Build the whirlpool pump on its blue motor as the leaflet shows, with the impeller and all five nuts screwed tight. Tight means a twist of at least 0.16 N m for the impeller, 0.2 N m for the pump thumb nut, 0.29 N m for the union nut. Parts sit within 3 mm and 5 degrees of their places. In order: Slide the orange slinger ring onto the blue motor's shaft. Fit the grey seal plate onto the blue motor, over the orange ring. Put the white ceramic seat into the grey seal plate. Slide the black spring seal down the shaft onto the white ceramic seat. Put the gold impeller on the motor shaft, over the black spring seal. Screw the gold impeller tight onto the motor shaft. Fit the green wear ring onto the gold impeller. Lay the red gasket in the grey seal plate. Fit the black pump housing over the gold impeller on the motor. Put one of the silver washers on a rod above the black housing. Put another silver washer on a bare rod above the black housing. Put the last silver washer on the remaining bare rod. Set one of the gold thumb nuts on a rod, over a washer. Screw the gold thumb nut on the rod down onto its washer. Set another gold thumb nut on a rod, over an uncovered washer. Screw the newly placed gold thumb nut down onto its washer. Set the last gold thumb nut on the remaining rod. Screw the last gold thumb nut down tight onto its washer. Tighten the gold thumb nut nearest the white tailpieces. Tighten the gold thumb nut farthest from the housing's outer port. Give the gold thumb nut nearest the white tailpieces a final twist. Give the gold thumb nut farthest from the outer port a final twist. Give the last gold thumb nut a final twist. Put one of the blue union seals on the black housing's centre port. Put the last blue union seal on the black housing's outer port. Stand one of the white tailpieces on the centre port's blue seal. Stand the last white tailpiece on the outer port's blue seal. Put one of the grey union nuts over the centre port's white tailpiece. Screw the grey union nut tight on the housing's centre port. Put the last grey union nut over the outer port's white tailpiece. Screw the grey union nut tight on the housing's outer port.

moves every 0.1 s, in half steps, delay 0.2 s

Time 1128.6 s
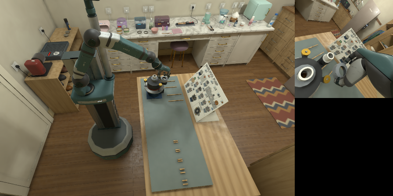C552 R534694461502600491597500524031t515515624i516578625m506544563e426605445

R508518533
R501522510
R499512501501500499500
hold
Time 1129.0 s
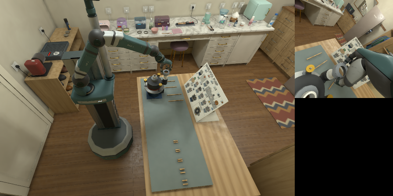C552 R538693475502600491595501532031t515515624i516578625m506544563e430608449

hold
hold
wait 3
R499506499
R499510499
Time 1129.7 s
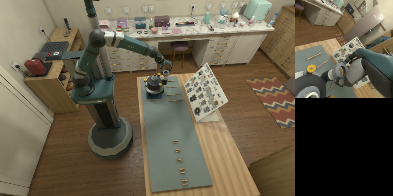C552 R538694475503600492595500532031t515515624i516578625m506544563e431609449

hold
hold
hold
R500502500
